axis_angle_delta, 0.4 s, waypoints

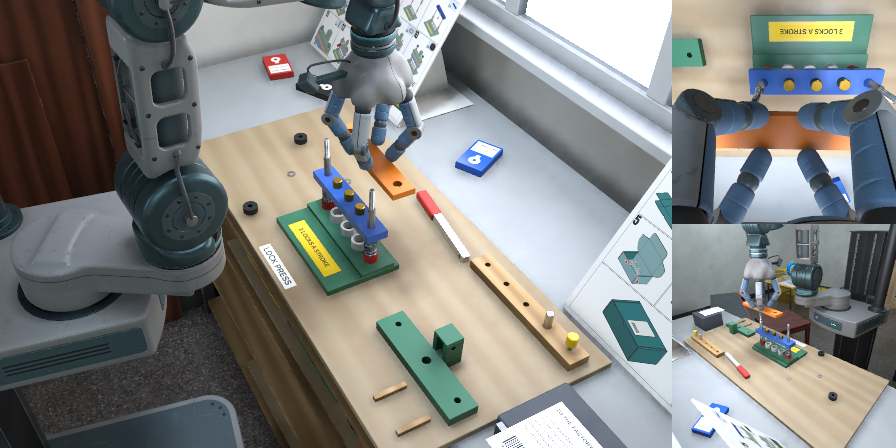R 509 17 223, 1 -1 -100, 58 82 0, 43, tips 0 -31 156, 29 0 156, 0 31 156, -29 0 156. Base. Camera 217 -793 826, 21 72 -66, 96 -29 -2

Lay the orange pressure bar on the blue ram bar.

position: -2.3 4.0 -1.8; rotation: 0.47 0.86 0.21 0.5; gripper: 2.8; thumb: 0.0 1.7 -0.8; index: -2.7 0.0 -1.4; middle: 0.0 -2.7 -1.3; ring: 2.7 0.0 -1.3
base: 0.0 0.0 0.0
